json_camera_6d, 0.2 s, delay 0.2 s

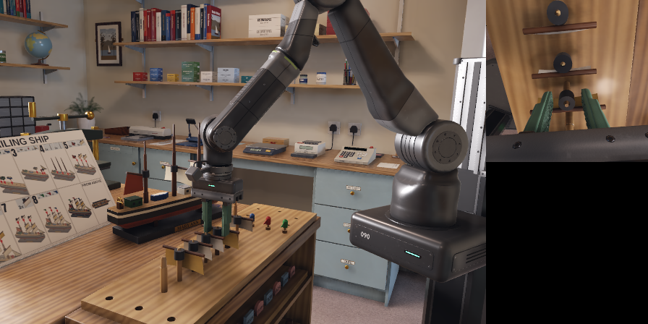R -61 154 935, -3 98 18, -89 -11 44, 37. Base. Camera 403, 3 -98 -18
{"arm": {"position": [-0.061, 0.154, 0.935], "rotation": [-0.450, 0.149, -0.880, -0.893, -0.105, 0.438], "gripper": 0.037}, "base": [0.000, 0.000, 0.000]}

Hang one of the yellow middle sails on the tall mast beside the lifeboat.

{"arm": {"position": [-0.061, 0.151, 0.934], "rotation": [-0.450, 0.148, -0.881, -0.893, -0.107, 0.438], "gripper": 0.012}, "base": [0.000, 0.000, 0.000]}
